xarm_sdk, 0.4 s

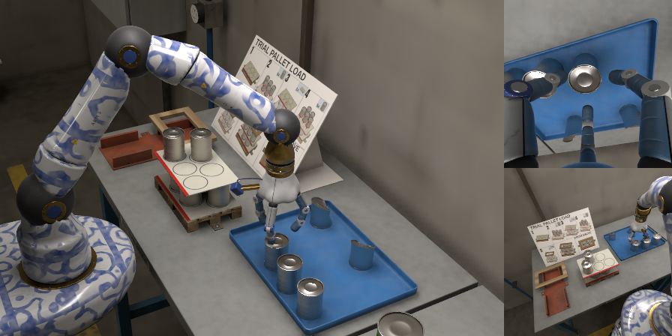R 506 -142 103, -1 1 -100, 71 70 0, 63, tips 0 -39 146, 34 20 146, -34 19 146. Base. Camera -111 -1189 1048, 39 74 -55, 89 -46 1
arm.set_servo_cartesian([506.3, -141.6, 102.9, 180.0, -0.7, 134.5])
arm.set_gripper_position(375)
arm.move_thumb(0.0, -39.2, 146.4)
arm.move_index(34.2, 19.8, 146.2)
arm.move_middle(-34.2, 19.2, 146.3)
base.move(0.0, 0.0, 0.0)

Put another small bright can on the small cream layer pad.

arm.set_servo_cartesian([506.5, -143.4, 98.0, 180.1, -0.6, 134.8])
arm.set_gripper_position(376)
arm.move_thumb(0.0, -38.8, 146.4)
arm.move_index(34.5, 19.9, 146.2)
arm.move_middle(-34.4, 19.3, 146.3)
base.move(0.0, 0.2, 0.0)
